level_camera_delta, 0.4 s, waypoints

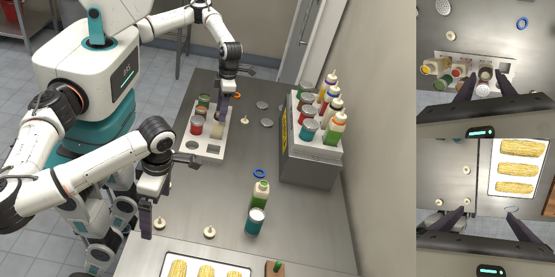R -53 723 529, 0 100 0, -22 0 -98, 128. L 135 786 1050, -1 100 0, 10 0 -99, 57. Base. Camera 1780, 7 66 75, 99 -11 0

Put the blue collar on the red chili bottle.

R500500500 L559476442500504495506
